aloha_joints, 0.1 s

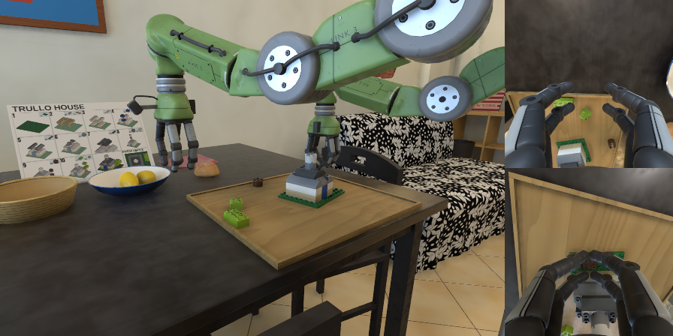R joints -12 -18 59 65 130 135 -53, 463 -120 83, 0 0 -100, -97 -25 0, 0, tips 18 -8 147, 18 9 147, -18 9 147, -18 -8 147. L joints 19 -15 75 50 124 143 -74, 478 331 152, 0 0 -100, 100 1 0, 45, tips 19 31 147, 18 -30 147, -18 -30 147, -18 30 147. Torso joints 701. Base. Camera -137 540 303, 80 -54 -26, -56 -83 -1
[0.325, -0.267, 1.316, 0.876, 2.167, 2.490, -1.288, 0.36, 0.019, 0.031, 0.147, 0.018, -0.030, 0.147, -0.018, -0.030, 0.147, -0.018, 0.030, 0.147, -0.203, -0.312, 1.027, 1.142, 2.261, 2.351, -0.932, 0.00, 0.018, -0.008, 0.147, 0.018, 0.009, 0.147, -0.018, 0.009, 0.147, -0.018, -0.008, 0.147, 0.701, 0.000, 0.000, 0.000]

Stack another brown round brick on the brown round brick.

[0.325, -0.268, 1.316, 0.876, 2.168, 2.489, -1.288, 0.36, 0.019, 0.030, 0.147, 0.018, -0.031, 0.147, -0.018, -0.030, 0.146, -0.018, 0.030, 0.147, -0.204, -0.309, 1.032, 1.136, 2.256, 2.360, -0.937, 0.00, 0.018, -0.008, 0.147, 0.018, 0.008, 0.146, -0.018, 0.008, 0.147, -0.018, -0.008, 0.147, 0.701, 0.000, 0.000, 0.000]
